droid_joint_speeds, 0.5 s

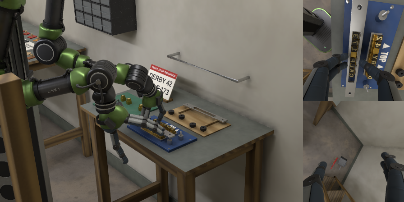R joints 2 -31 134 0 -102 0, 361 -231 229, 67 -2 -74, 74 -2 67, 126, tips 0 -75 146, 12 74 147, -12 74 147. L joints -7 -22 101 -37 -57 -116, 351 246 50, -2 3 -100, 74 67 1, 23, tips 0 21 145, 12 -20 147, -12 -20 146. Torso joints 825. Base. Camera 514 -1386 888, -9 91 -41, 100 8 -4

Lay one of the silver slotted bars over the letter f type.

[0.00, 0.00, 0.00, 0.00, 0.00, 0.00, 0.00, 0.000, 0.000, 0.000, 0.000, 0.000, 0.000, 0.000, 0.000, 0.000, 0.00, 0.02, -0.08, -0.02, 0.05, 0.04, 0.93, 0.000, 0.000, 0.000, 0.000, 0.000, 0.000, 0.000, 0.000, 0.000, 0.000, 0.000, 0.000, 0.000]
